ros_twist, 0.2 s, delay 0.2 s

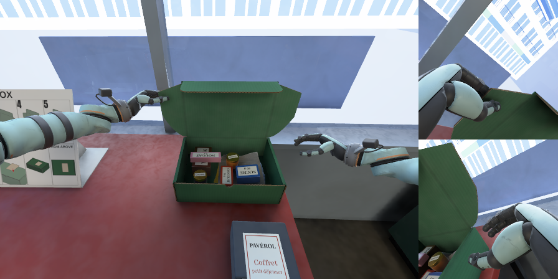R 660 -261 909, 3 96 -29, 100 -4 0, 40, tips 13 13 105, 18 65 106, 4 65 106. L 737 153 1033, 7 -100 1, -100 -7 0, 0, tips 13 -32 103, 17 -42 104, 4 -42 105. Base. Head 2 24. Camera 216 3 1280, 79 3 -62, 3 -100 -1

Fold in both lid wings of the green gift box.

right_twist: {linear: {x: 0.073, y: -0.063, z: 0.112}, angular: {x: 0.27, y: -0.02, z: -0.07}}
right_gripper: {position: 0.024}
right_thumb: {thumb_x: 0.002, thumb_y: 0.021, thumb_z: -0.005}
right_index: {index_x: 0.000, index_y: -0.017, index_z: -0.005}
right_middle: {middle_x: 0.000, middle_y: -0.014, middle_z: -0.002}
left_twist: {linear: {x: 0.000, y: 0.000, z: 0.000}, angular: {x: 0.00, y: 0.00, z: 0.00}}
left_gripper: {position: 0.000}
left_thumb: {thumb_x: 0.000, thumb_y: 0.000, thumb_z: 0.000}
left_index: {index_x: 0.000, index_y: 0.000, index_z: 0.000}
left_middle: {middle_x: 0.000, middle_y: 0.000, middle_z: 0.000}
cmd_vel: {linear: {x: 0.000, y: 0.000}, angular: {z: 0.00}}
head: {pan: 0.00, tilt: 0.00}
